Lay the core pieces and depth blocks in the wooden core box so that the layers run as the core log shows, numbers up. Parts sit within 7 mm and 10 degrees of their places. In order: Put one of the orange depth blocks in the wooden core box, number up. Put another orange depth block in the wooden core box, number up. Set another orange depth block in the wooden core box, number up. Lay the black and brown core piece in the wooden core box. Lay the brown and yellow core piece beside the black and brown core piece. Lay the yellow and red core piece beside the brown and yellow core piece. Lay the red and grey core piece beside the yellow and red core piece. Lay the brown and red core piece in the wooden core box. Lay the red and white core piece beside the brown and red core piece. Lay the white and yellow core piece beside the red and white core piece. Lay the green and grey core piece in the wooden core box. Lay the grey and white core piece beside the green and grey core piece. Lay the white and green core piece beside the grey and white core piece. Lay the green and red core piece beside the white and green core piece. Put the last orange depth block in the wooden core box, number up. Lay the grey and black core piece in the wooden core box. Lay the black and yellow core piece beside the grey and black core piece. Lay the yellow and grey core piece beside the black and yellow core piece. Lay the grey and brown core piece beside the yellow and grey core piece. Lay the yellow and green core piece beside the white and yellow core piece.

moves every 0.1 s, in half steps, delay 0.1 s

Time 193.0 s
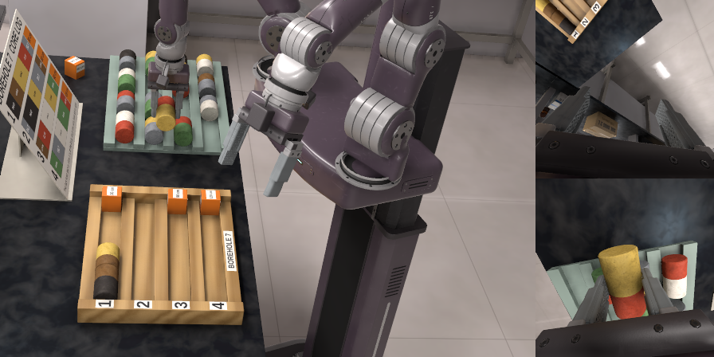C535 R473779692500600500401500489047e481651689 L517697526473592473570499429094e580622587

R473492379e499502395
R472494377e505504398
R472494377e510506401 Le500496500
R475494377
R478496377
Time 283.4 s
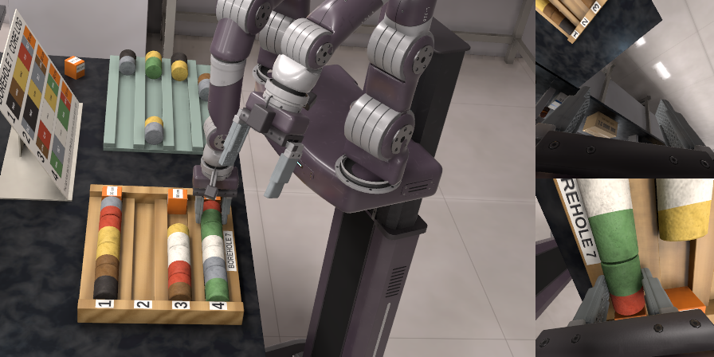C535 R507798624500600501401501489047e511671630 L518697525473592473570500429094e580621587

hold
hold
hold
R499498504
hold
hold
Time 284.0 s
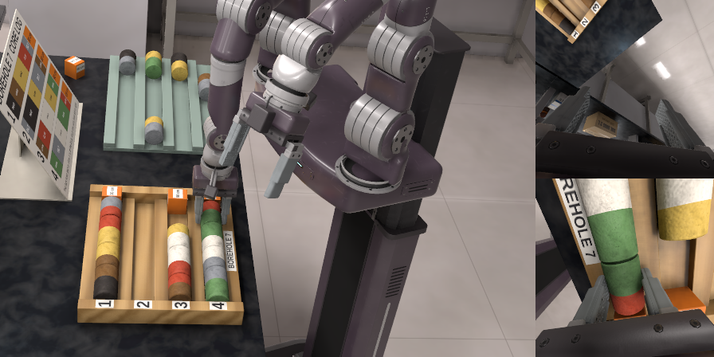C535 R506798624500600501401501489047e511671630 L518698525473592473570500429094e580621587

hold
R501500501500498500514
hold
R500500500500500500500
hold
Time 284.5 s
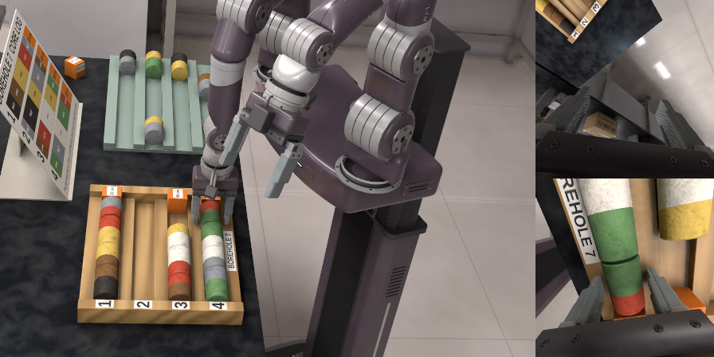C535 R506798624500600501401500488061e511671631 L518697525473592473570500429094e580621587

R500492503
R500472503
R499448507
R489422523
R476412547
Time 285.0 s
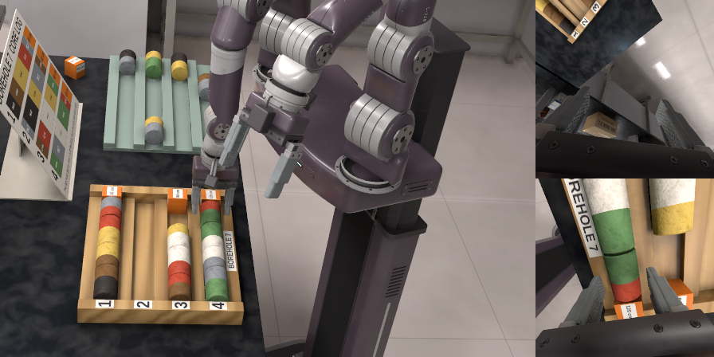C535 R506790625500600501401500489061e511665631 L518698525473592473570500429094e580621587

R458432580
R446462604
R440484615
R439496619
R440500618
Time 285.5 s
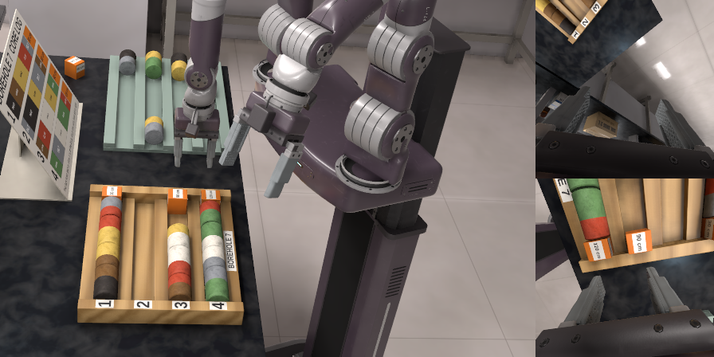C535 R492777649501600499401501488061e502650651 L518697525473592473570500429094e580621587

R440502618503502503500
R440504618503508503500
R447504608504514501500
R463504578504516501500
R478506551504514501500
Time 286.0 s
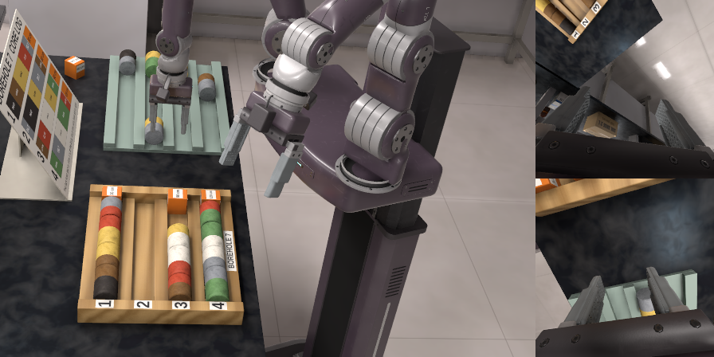C535 R476776678501600498400501496061e488650676 L518697525473592473570500429094e580621587

R483504540504512501500
R485502535503512500500
R483500537501512501500e473500533 Le501500499
R482502538501512501500e479502533 Le501500501
R482502541501514501500e492506528
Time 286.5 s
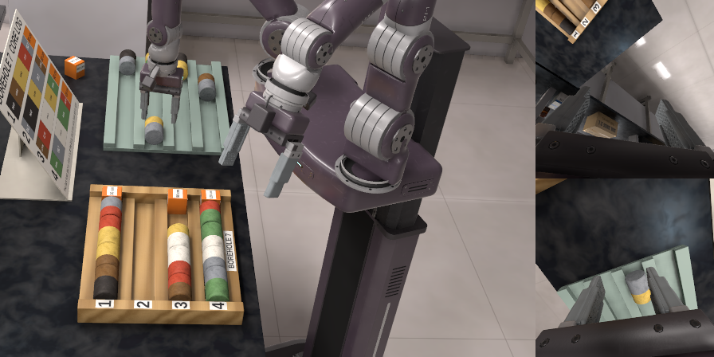C535 R470777689501600499400501507061e479650686 L518697525473592473570500429094e580621587

R481500543501514501500
R479498544501512501500
R479498544501514501500
R476498547501516501500
R462498570500522500500
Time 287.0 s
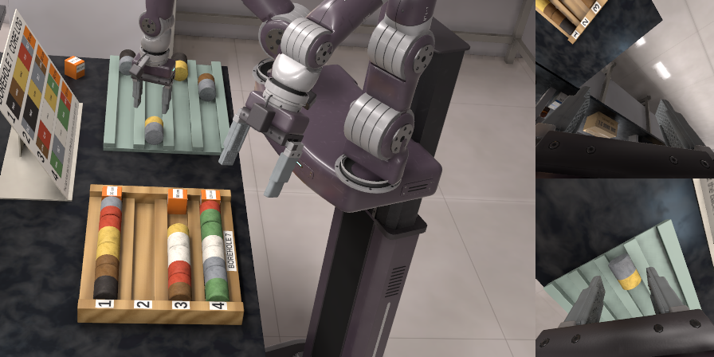C535 R463777701500600500402500520061e479651694 L518697525473592473570500429094e580621587

R447498597500530500500
R440498609501532501500
R444498608503530500500
R456496585503520500500
R471496555501510501500
